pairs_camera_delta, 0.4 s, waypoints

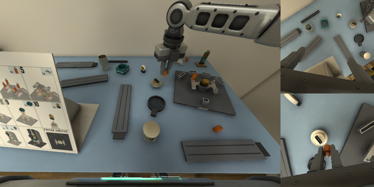R 115 -103 439, 0 63 77, 97 -19 16, 17. L -197 -264 225, 18 48 86, 70 55 -46, 110. Base. Head 0 50. Camera 364, 0 -64 -77

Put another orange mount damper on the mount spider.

R: position x=+96 y=+25 z=-32 rotation rx=-0.4 ry=+0.1 rz=-0.1 grip=-5 | L: position x=+0 y=+0 z=+0 rotation rx=+0.0 ry=+0.0 rz=+0.0 | base forward=+0 left=+0 turn_left=+0.0
